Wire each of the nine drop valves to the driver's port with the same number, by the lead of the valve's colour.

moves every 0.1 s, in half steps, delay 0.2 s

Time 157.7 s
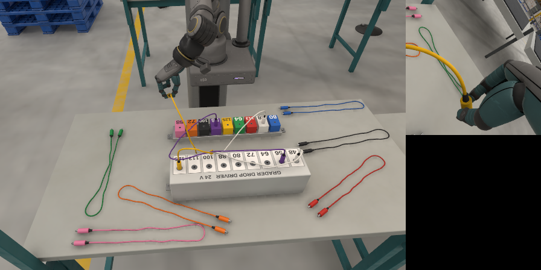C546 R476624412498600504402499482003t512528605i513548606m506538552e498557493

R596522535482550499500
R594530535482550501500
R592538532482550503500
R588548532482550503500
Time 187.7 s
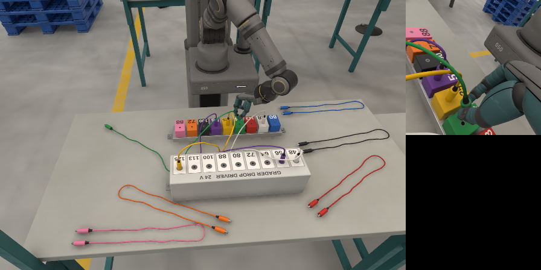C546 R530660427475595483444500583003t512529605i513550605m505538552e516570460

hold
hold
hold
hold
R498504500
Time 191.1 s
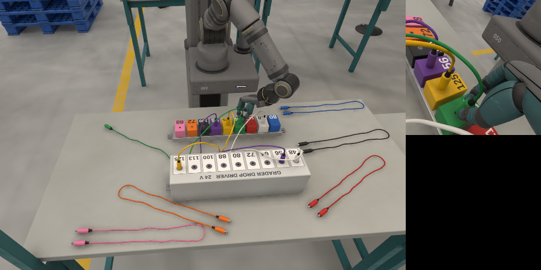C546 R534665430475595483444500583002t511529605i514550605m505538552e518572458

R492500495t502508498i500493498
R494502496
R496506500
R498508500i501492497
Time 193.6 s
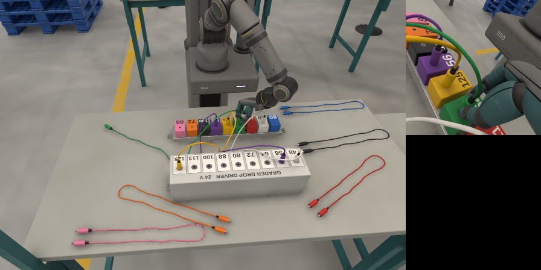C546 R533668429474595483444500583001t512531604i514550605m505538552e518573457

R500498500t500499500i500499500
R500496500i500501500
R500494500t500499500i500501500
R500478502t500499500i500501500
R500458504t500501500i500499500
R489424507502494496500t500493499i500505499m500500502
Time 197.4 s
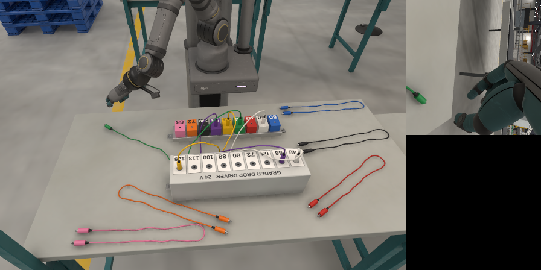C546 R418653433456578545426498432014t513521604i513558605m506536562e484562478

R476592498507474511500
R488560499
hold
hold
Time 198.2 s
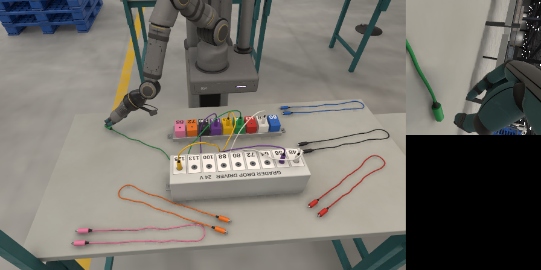C546 R411672433441570540442498419014t513521604i513558605m506536562e477571470

R490516505t500501500i500499500
R481530511t501507499i501494499m500500499
R475542516t500502500i500497500m500500501
R471548518500502500500t500505499i500495499m500501500e465536492
R473548518t499499501i499501501m500500501e464538494
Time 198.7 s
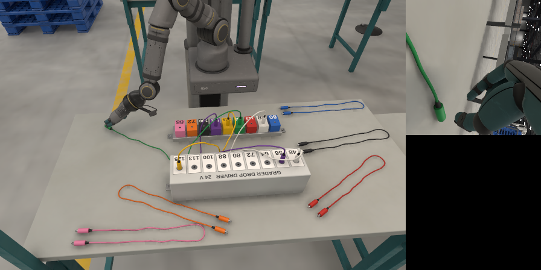C546 R409674434441570540441498419009t513524604i513555605m506536561e474573469

R475548516t500502500i500498500
R481540511t501508498i501491498m500500498
R489532507t500499500i500501500m499500500
R496520504i500503501
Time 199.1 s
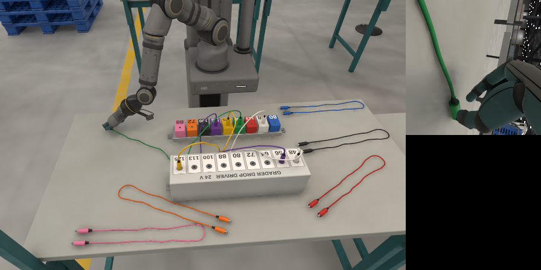C546 R405682437442570541441498419006t513526604i513553605m506536562e469579468

R498514502t500495501i499505501m500500501
hold
Rt501502501i500497501
Rt501503501
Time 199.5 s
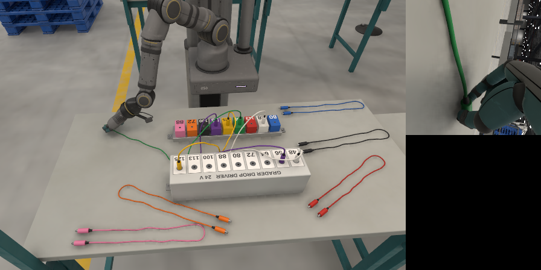C546 R404684437442570540441497419006t512526604i513552605m505536562e468580468

Rt501504500i500496500
hold
R500510502t502507498i501492497
Rt503513496i503486495m500500498
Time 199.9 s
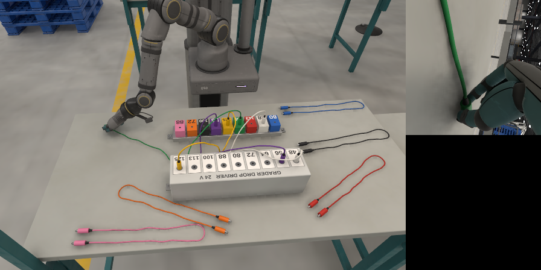C546 R404684437441570540441497419005t511527605i513551606m505536562e468580468

Rt503518493i503481492m500500497
Rt503517494
Rm500500497
Rt503515495
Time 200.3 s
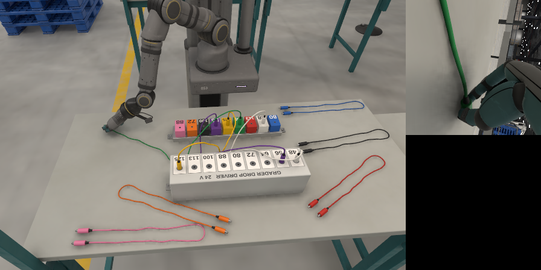C546 R404684437441570540441496419002t512529604i513550605m505537560e468580468

Rm500500497
hold
R502506504
R502500504m500500497
R502490504
R502476502
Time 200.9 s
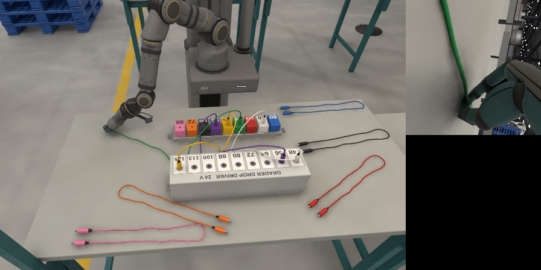C546 R404684437441570540441496419002t512530604i513550605m506537556e468580468

R500460500
R500446498t501510496i502487495m500501499
R500452498t500506498i501491497
R500466500m500501499
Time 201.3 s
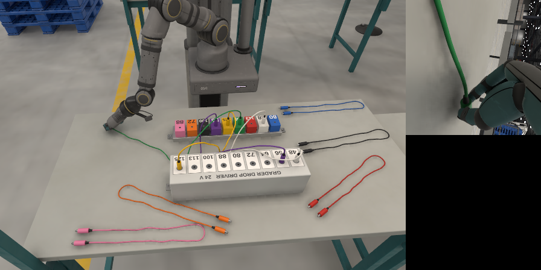C546 R404682438442570541441497419002t512529604i513550605m506537554e470578469

Rt501507498
hold
hold
hold
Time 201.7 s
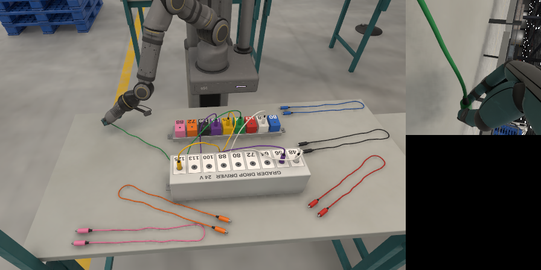C546 R404676438442571540441497419004t512528604i513549605m506538553e472574471

hold
hold
R502500498
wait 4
R504472498
R510444495498498498500
R529410488495498492500
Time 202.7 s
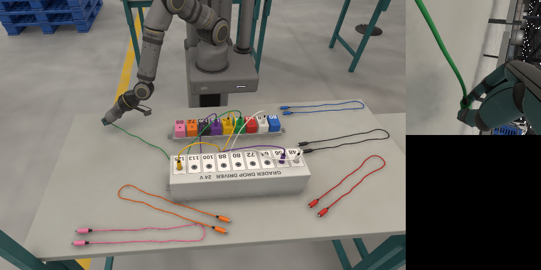C546 R405676438442570541441498419004t512528604i513549605m506538553e473573471

R550392479489496483500e564424559
R576390467485496479500e574422563
R595398458484494477500t501510497i501490497e578432564
R612414450484494477500t501512496i502488496e576446555
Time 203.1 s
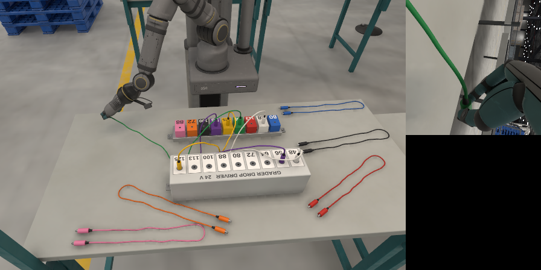C546 R409663436445574538442498419004t512527604i513549605m506538553e481563478

R622430446486494475500t502513496i503487495
R630446443486494475500t502515495i503485494
R634458441486494475500t503516494i503484493
R634468441486496475500t503517494i502483493
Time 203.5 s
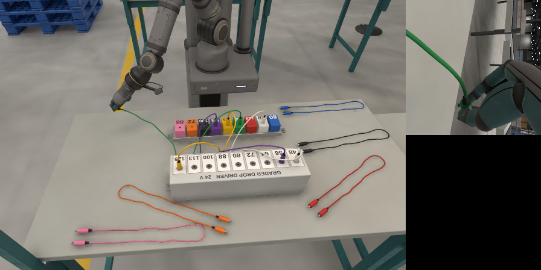C546 R426650428454584529444498417003t511528604i514549605m506538553e493555486

R636476441486496475500
R636482441486496473500
R637486439486496473500t506510497i493489495
R637490439486494473500t509504499i492494497
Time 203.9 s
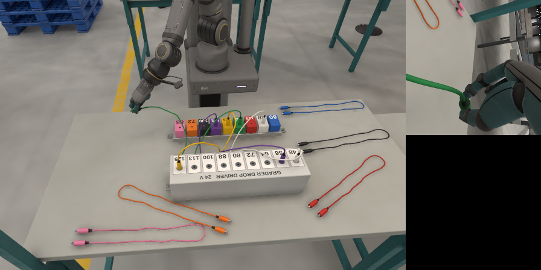C546 R445645420463590522446498416000t509530603i522546605m506538553e498553489

R637492439486494475500t506503500i493495498
R637496439486494475500t504507498i499491497
R636498441486496475500t499509497
R637498439486496473500t498511496i502489496
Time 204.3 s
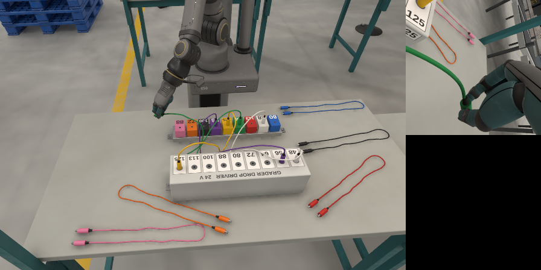C546 R469643409476596513448499415004t512527604i514549605m506538553e502553490

R636498441486496473500t498513496i502487495
R637498439486494473500t499514496i502485494
R637498439486494473500t501515495i502484493
R637498439486494473500t503516494i503482492
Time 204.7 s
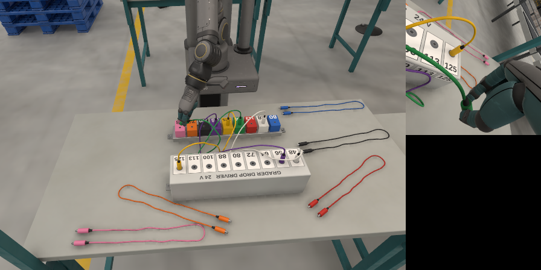C546 R490643400489599505450499414002t507528603i514548605m506538553e503554486

R637496439486496473500
R636496441486496475500i502484493
R636494441488496475500
R636492441488494475500
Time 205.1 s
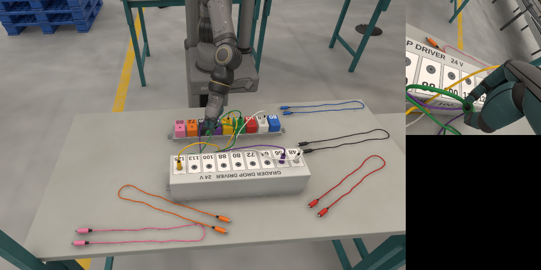C546 R509643391501600499452499412001t503529603i514546605m506538553e504555481

R635492439488494473500t512513497i496490495
R634500441486494473500
R626514443488496473500
R601534455489496479500i498486494
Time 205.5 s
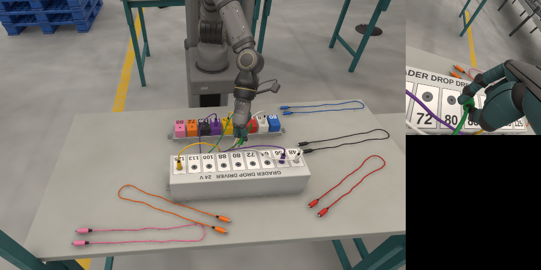C546 R533642380516598492454500411000t502537600i520543604m506538553e507560471

R568546469493498485500
R537540485
Rt513511497i501488494
Rt513508499i501492497
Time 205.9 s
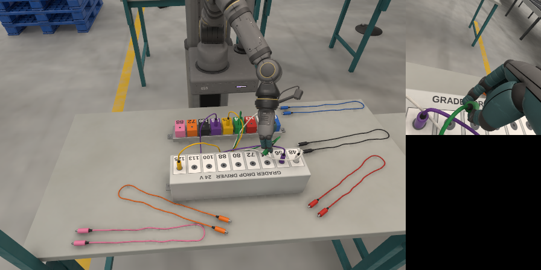C546 R549647373527595487456500410000t500532602i515545605m506538553e511566463

Rt512507500i501494498
hold
hold
hold
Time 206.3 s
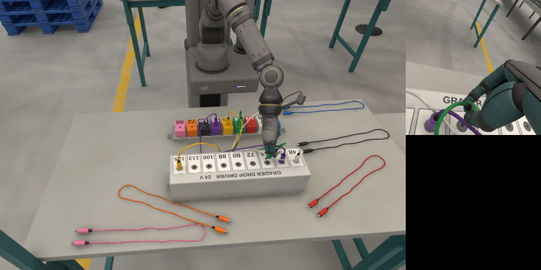C546 R551649373528595486456500410001t505529604i514546605m506538553e512567463

hold
hold
R496498500
hold
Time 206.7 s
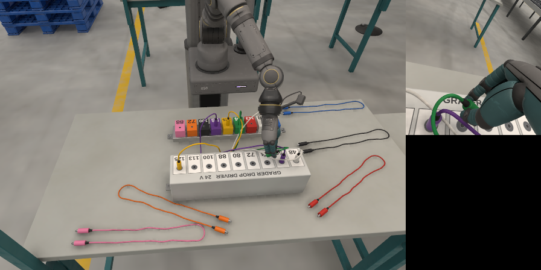C546 R550649373528595486456500410001t509529605i514546605m506538553e512567463

hold
hold
hold
R496490494498492504500
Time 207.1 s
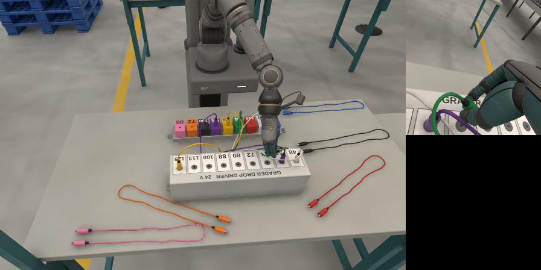C546 R550649373528595486456500410001t509529605i514546605m506538553e511566463

R495482490495484510500
R491470483491474517500
R489462479489468521500
R488456475484462523500
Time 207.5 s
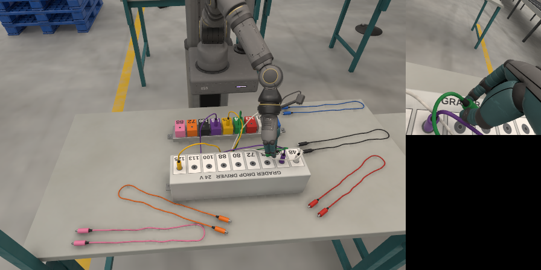C546 R550647372526596486460498408001t509529605i514546605m506538553e511566463

R486452475484460525500
R484452475482460525500
R484452475482460523500
R484452477481460521500
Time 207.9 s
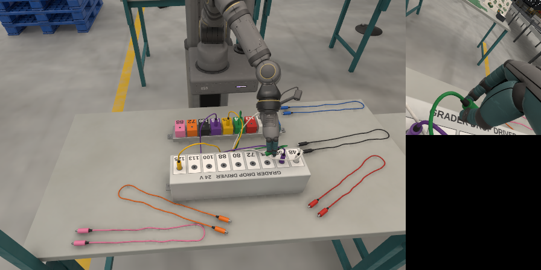C546 R548641368516597483480487403001t509529605i514546605m506538553e509565465

R484450477481460519500
R485448483479460519500
R487448489479462517500
R492450503479460515500
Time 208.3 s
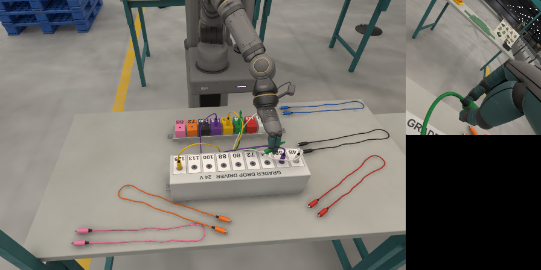C546 R545633365510597476503476403001t509529605i514546605m506538553e505564466

R497454518479460513500
R504468534481460511500
R509482547481458511500e521468550
R514498553483458509500e541468549
